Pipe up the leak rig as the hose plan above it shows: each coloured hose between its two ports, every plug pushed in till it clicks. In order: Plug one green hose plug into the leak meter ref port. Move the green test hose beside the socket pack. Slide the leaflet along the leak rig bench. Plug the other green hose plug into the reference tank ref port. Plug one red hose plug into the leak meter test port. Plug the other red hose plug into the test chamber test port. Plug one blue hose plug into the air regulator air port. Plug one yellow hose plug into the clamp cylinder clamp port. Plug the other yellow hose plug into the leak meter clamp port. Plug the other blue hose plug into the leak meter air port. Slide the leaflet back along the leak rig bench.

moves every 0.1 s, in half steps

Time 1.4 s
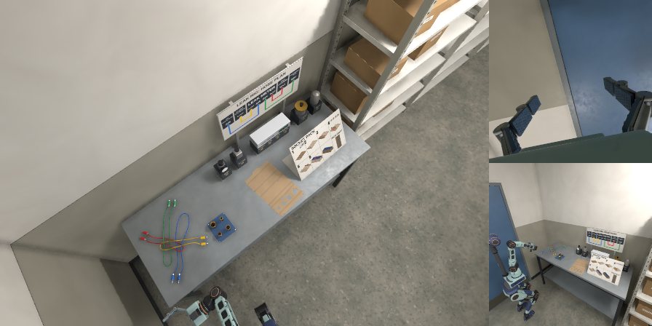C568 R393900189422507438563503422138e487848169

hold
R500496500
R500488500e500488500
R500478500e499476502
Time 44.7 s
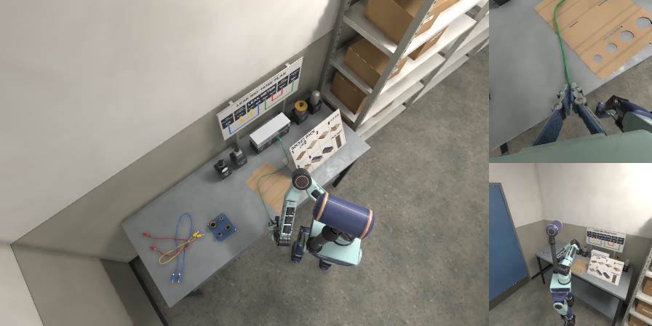C568 R518960335481584551594500535003e553848366

R511426498500502500500
R507416498500506500500e545446500
R497410503500512500500e544450498
R484414509501518498500e535456492
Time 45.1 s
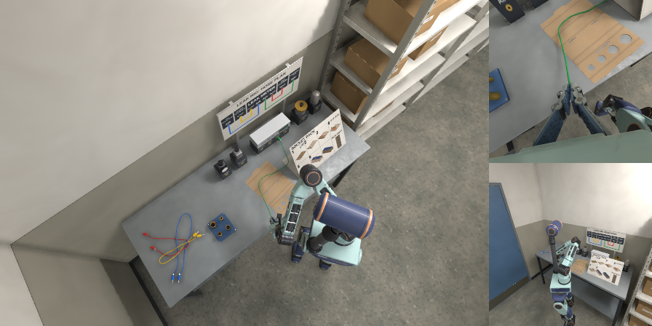C568 R519942335483584551595500531003e563836366

R467428513501524498500e516474487
R453450516503530499500e491496486
R436474520502536501500e464516482
R424494524502540501500e450530481
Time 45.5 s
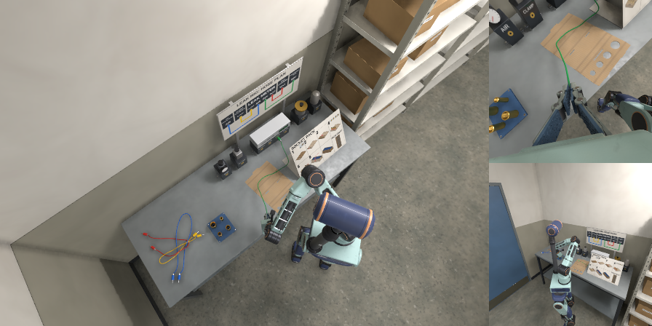C568 R510931338496584554600499509003e562834363

R422504525502540501500e443538476
R420504525501540503500e443544476
R420502525501540503500e444546472
R422504525501540503500
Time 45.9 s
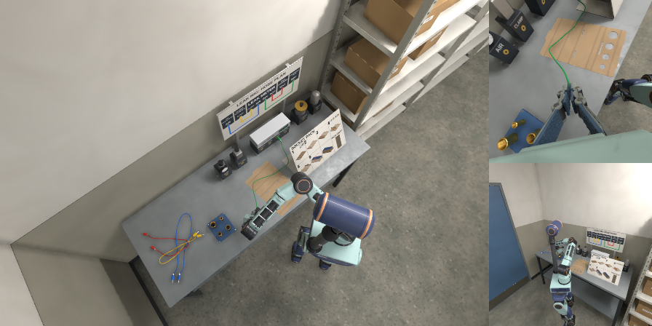C568 R492931344513584552598499478003e550844357

R424506524502538501500e446538451
R429508524504536501500e448540446
R446516518503530503500e458536454
R465526514501522503500e471528463
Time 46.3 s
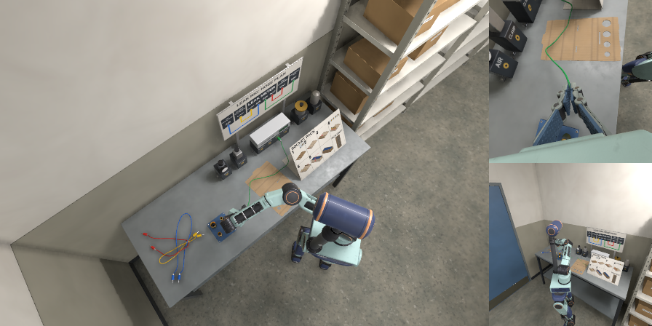C568 R479933348526584547589498454003e538854347

R483528511501514503500
R498528506501508503500
R512536507501506503500
R524544511500508500500
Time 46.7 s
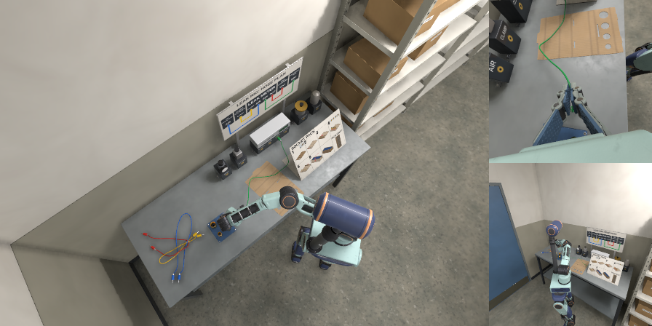C568 R477940350530584545583500445003e536857345

R535546516500506500500
R540544518500506500500
R544540519
R544538519498504499500e518502537
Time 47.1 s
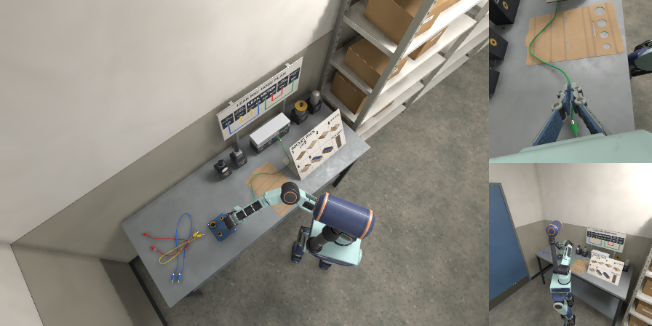C568 R484949353532584544581500441003e539857351

R542534518498504499500
R542534518500504500500
R540532518
R537528516
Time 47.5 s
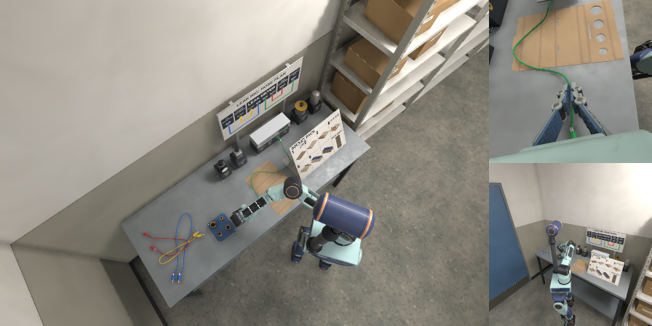C568 R495957358533584544580500439003e543857357

R529520513
R524516511
R511508504
hold
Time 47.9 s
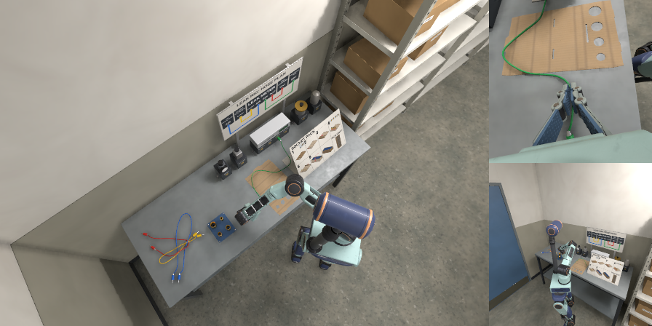C568 R499961360533584543580500439003e545856360

R500500500
hold
R500500500498500499525
R500500500
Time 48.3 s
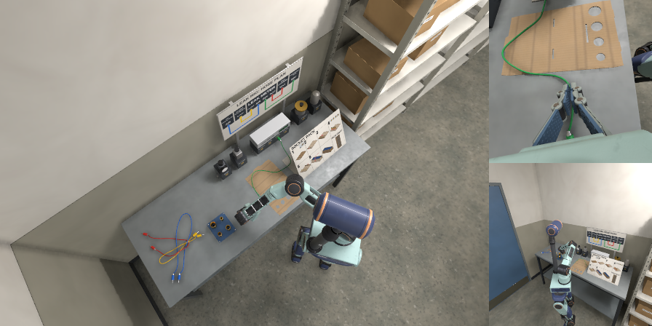C568 R499961360533584543580500439003e545856360

hold
hold
hold
hold
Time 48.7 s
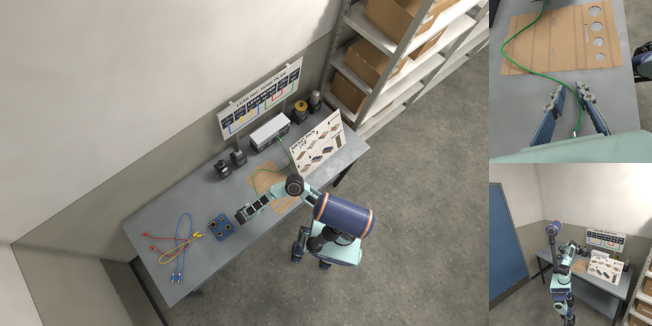C568 R499961360533584543579499439029e545856360

R499496497
R491476490
R483454483503500499500e497486486
R485442494506500496500e497486486
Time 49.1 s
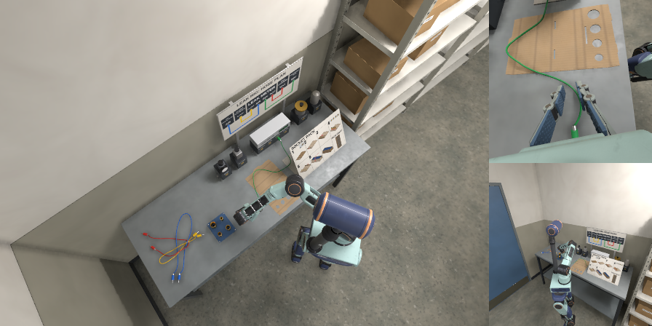C568 R498957359533584543579499439028e545855359

R492440514507500492500
R508444552512500485500
R521450585518500481500
R529454608521500478500e505486493
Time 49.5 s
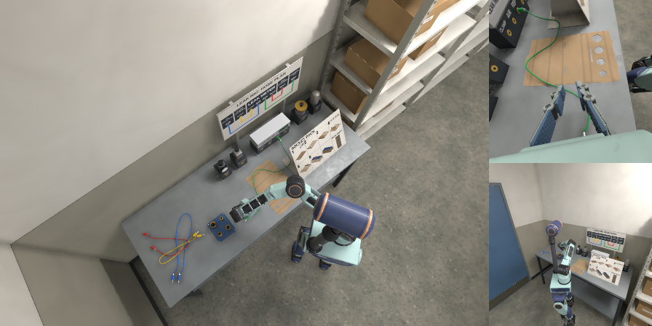C568 R499944368541576550579497439028e545851357

R534456618521500478500e505488498
R537458615519500477500
R539458616517500479500e506492502
R540458614512500479500e509492505
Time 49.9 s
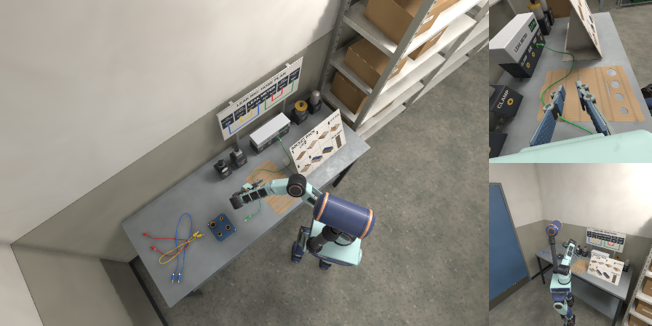C568 R507934393553561559578492438028e547849357

R541454610510502480500
R546450610507502481500
R546446608504504484500
R550444603501504487500
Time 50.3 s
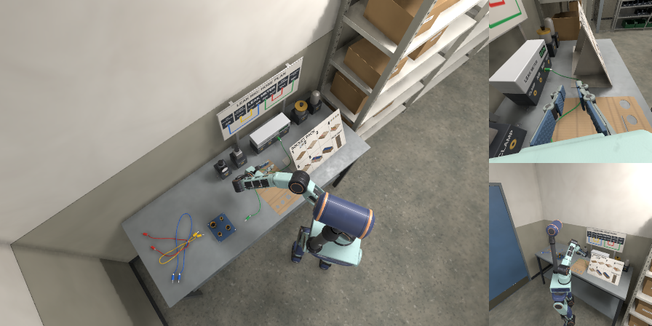C568 R515925415561551561576485436028e550848362

R554444600496504488500e533492532
R559442596494502489500e538490536
R565440594492502493500
R570440585489502496500
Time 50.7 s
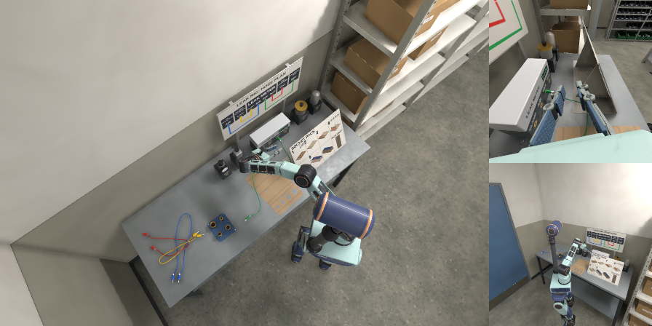C568 R529911439568548556572476435028e558846369

R576440581486502497500
R586444576483504500500
R591450565478508500500
R600454552473514503500
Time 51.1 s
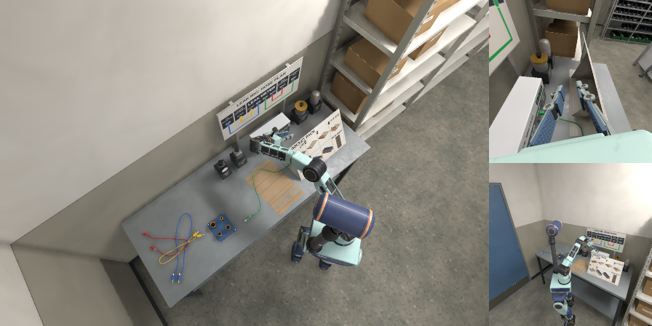C568 R545900453569553548569468436028e569840374

R601466537469522503500
R585478520471524502500
R562490505475522499500
R539496498483516500500
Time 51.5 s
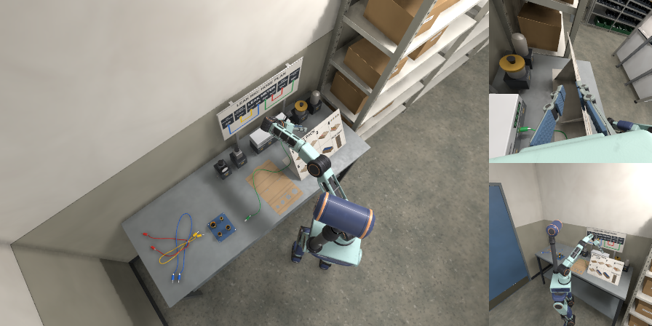C568 R566893460574564521559453434028e575846381

R527498497490512498500
hold
R501500498
R498498499500500500500
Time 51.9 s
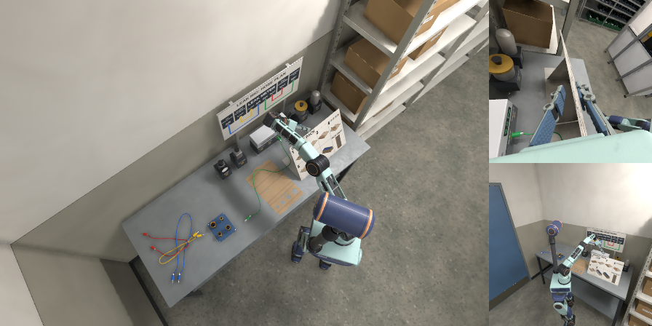C568 R570893460575564514555450434028e574849383

hold
hold
hold
hold
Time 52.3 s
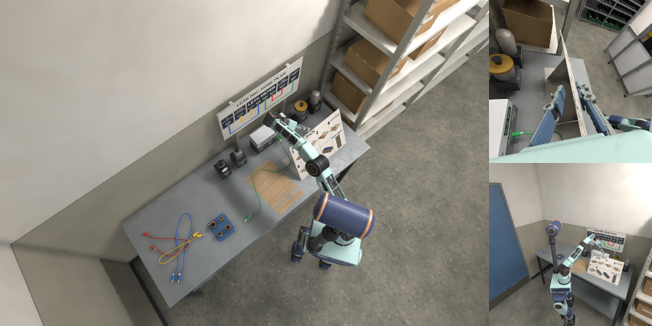C568 R570892459575564514555450434028e574849383

R518514505500500500512
R535528509500502500500e534488511
R543536510e540488513
R543538510
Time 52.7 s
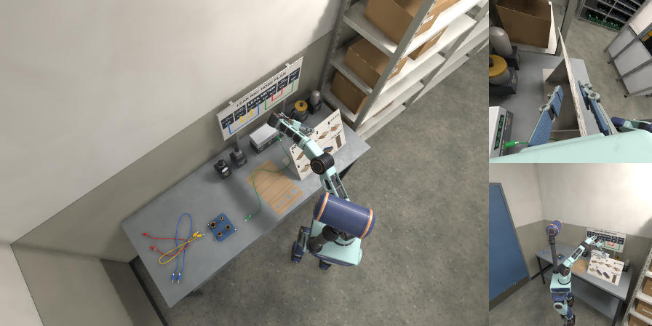C568 R577899461575564513555450433040e580847385

R542536508
R538532506
R530524505
R520516503
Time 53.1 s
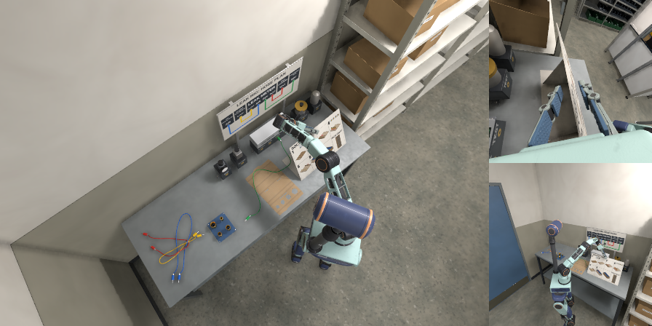C568 R584905463575564513555450433040e586845386

R510510502
hold
hold
R498500499500500500460
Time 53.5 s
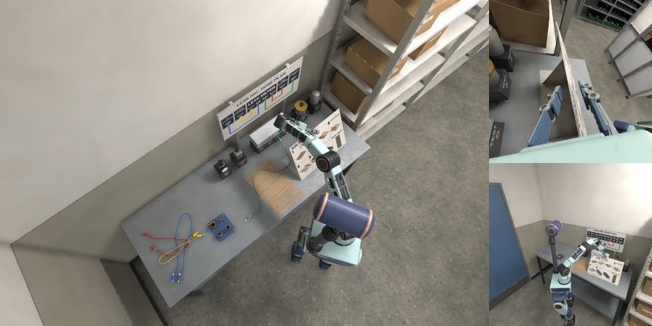C568 R585906463575564513555450433040e587845386

hold
hold
hold
hold
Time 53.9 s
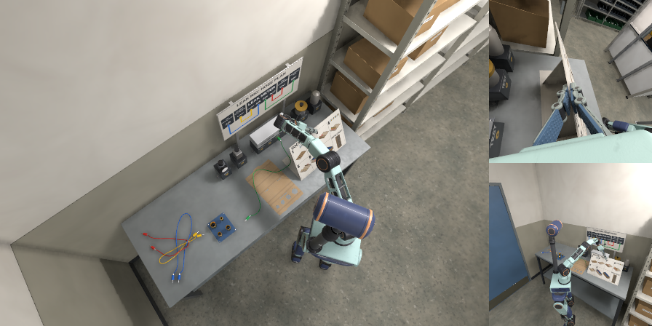C568 R585905463575564513555450433003e586845386

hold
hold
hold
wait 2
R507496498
